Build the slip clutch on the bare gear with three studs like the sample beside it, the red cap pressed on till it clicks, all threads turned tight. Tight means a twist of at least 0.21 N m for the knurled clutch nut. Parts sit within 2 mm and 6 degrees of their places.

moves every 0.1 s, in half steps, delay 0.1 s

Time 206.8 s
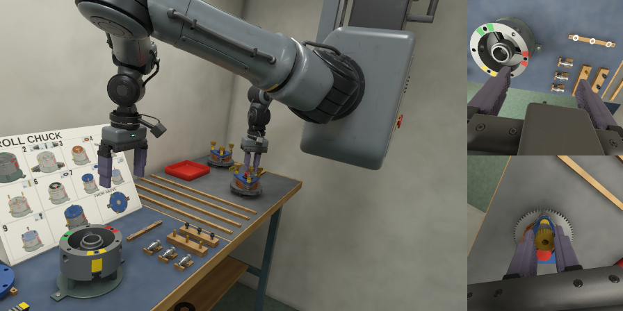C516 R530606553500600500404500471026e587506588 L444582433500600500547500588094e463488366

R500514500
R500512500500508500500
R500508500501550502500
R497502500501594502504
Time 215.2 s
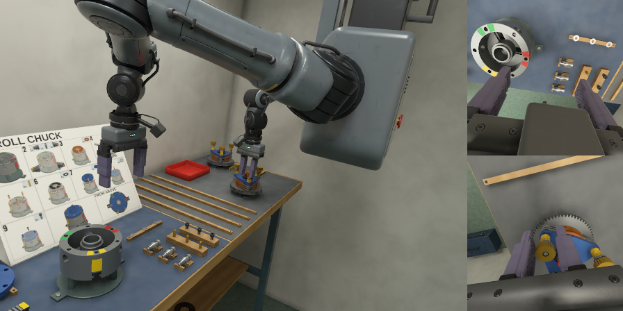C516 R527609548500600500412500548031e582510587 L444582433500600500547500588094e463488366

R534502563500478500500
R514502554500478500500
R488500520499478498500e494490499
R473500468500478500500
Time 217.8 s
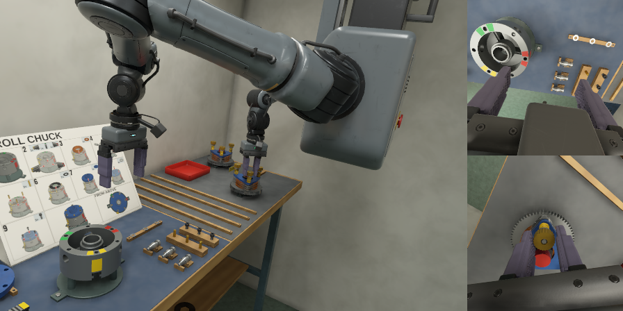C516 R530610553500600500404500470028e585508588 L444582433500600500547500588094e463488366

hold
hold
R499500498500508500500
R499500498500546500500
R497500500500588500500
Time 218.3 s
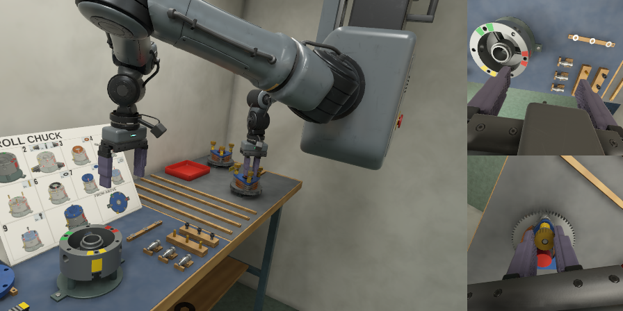C516 R530610553500600500404500473026e585508588 L445582433500600500547500588094e463488366

R498500501501606502500
R498500501501610502500e504506502
R497500500500610500500
R497500500500612500500
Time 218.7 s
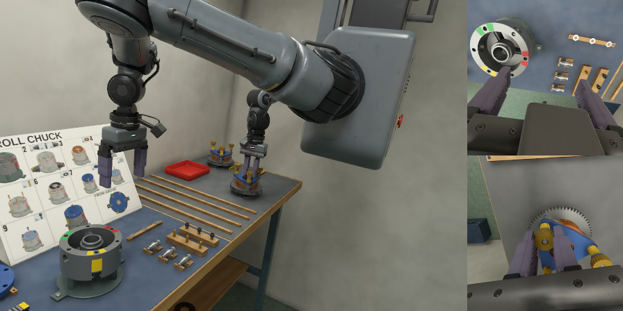C516 R530610553500600500410500544025e586510588 L444582433500600500547500588094e463488366

R497500500501612502500e504506502
R497500500501610502500
R498500501500610500500
R498500501500612500500e503506500
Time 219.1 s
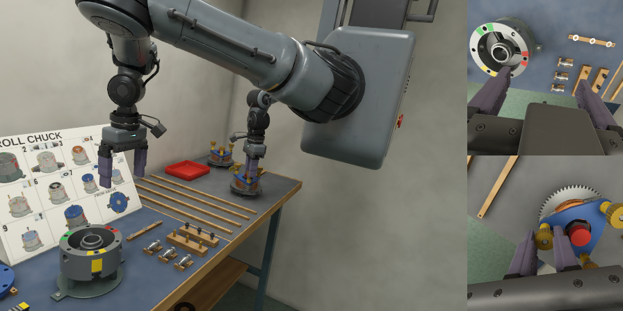C516 R530610553500600500472500596025e587511588 L445582433500600500547500588094e463488366

R498500501501612502500
R498500501501612502500
R500500500500614500500e500504500
R500500500500614500500
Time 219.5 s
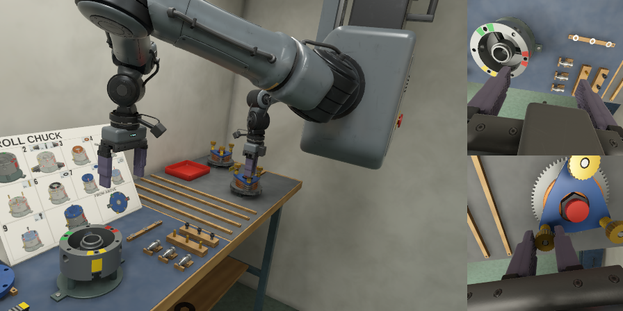C516 R530610553500600500552500586028e588513588 L444582433500600500547500588094e463488366

R500500500500612500500
R500500497500612500500
R499500498500614500500e500504500
R497500500498614501500
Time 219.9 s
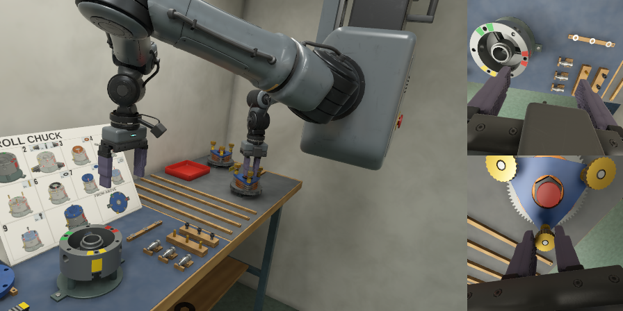C516 R530610553500600500598500519028e588515588 L444582433500600500547500588094e463488366

R497500500498612501500
R497500500500612500500e500506500
R498500501500614500500
R498500501500606500500
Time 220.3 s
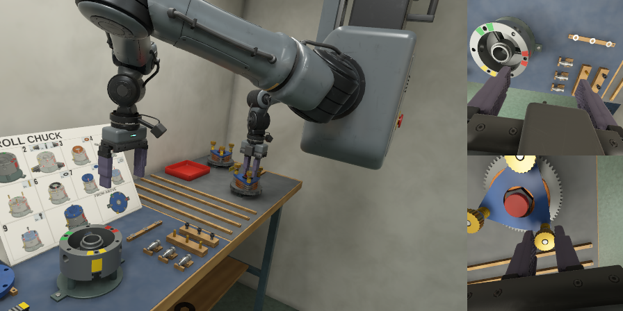C516 R530610553500600500580500440028e589516588 L445582433500600500547500588094e463488366

R498500501500564500500
R498500501500524500500
hold
hold
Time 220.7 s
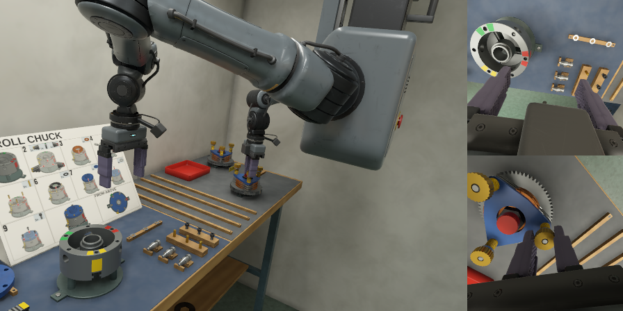C516 R530610553500600500542500409027e589517588 L444582433500600500547500588094e463488366

R498500501500504500510
R498500501500504500508
hold
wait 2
R502500499500500500500
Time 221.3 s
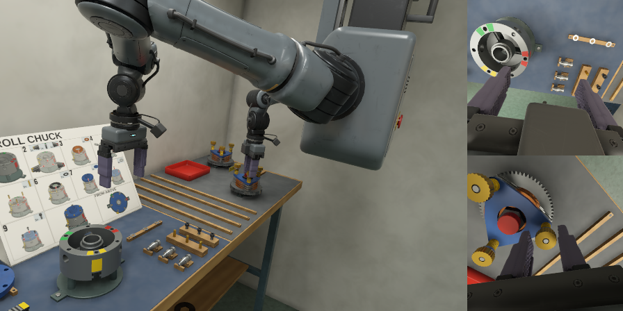C516 R530610553500600500541500409035e589517588 L444582433500600500547500588094e463488366

R502498499e497492500
R500482500e498480501
R500462500500500500536e500462503
R501438502e504442502
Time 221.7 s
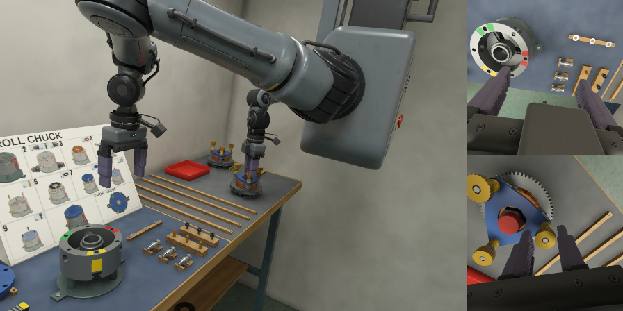C516 R530608553500600500541500409035e589515588 L444582433500600500547500588094e463488366

R500416500e504426499
R497406500e507422496
R500410500e508424491
R503430500e509436490
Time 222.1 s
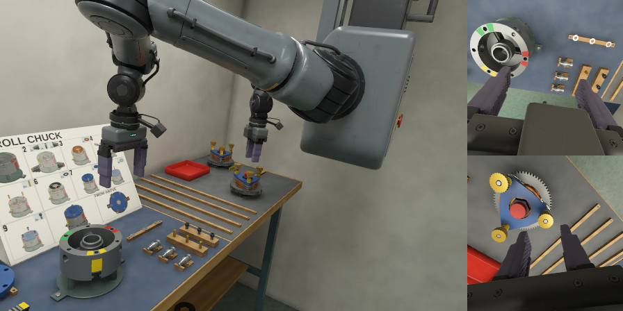C516 R530591553499600500541500409050e590500588 L444582433500600500547500588094e463488366

R500454500e506454492
R500478500e501478494
hold
hold
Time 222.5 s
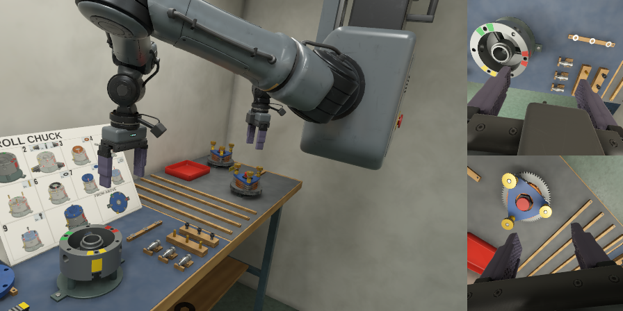C516 R530580553500600500540500409071e592490586 L444582433500600500547500588094e463488366

R500500500
hold
hold
hold
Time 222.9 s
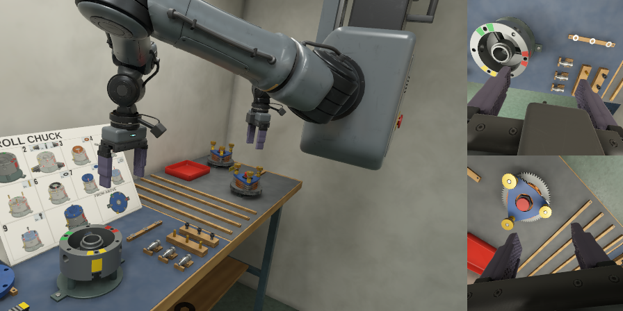C516 R530580553500600500541500409071e592490586 L444582433500600500547500588094e463488366

hold
hold
hold
hold
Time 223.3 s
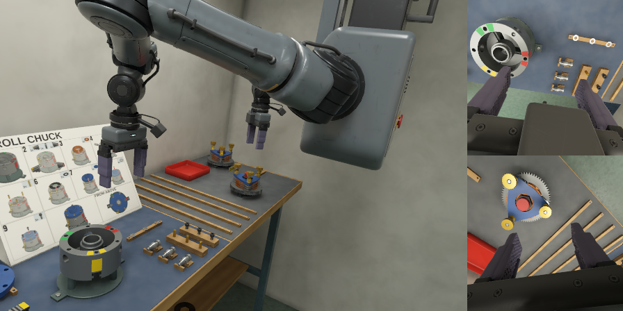C516 R530580553500600500541500409071e592490586 L444582433500600500547500588094e463488366

done
